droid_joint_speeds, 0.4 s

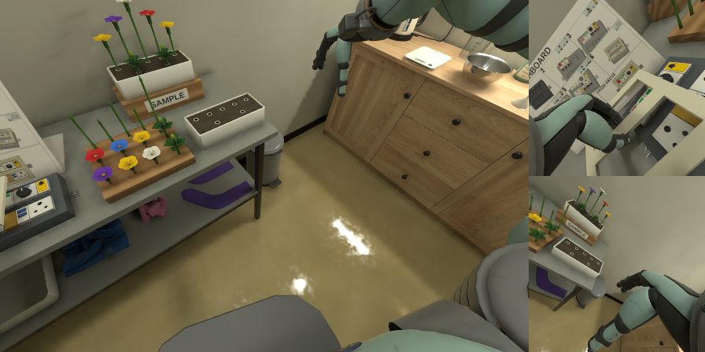R joints 84 89 -51 119 -128 95 -155, 487 -276 326, 0 0 -100, 100 0 0, 81, tips 13 -10 103, 18 89 104, 3 90 105. L joints 76 90 -98 78 98 -29 34, 541 558 86, 0 1 -100, -97 -23 0, 17, tips 12 -25 105, 17 -54 105, 4 -54 106. Torso joints 235. Base. Camera 138 -23 550, 55 -21 -80, -30 -95 4

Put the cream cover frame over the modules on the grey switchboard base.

[0.00, 0.00, 0.00, 0.00, 0.00, 0.00, 0.00, 0.00, 0.000, 0.000, 0.000, 0.000, 0.000, 0.000, 0.000, 0.000, 0.000, 0.09, -0.13, 0.00, 0.35, -0.87, -0.20, 1.30, 0.98, 0.000, 0.000, 0.000, 0.000, 0.000, 0.000, 0.000, 0.000, 0.000, 0.000, 0.000, 0.000, 0.000]
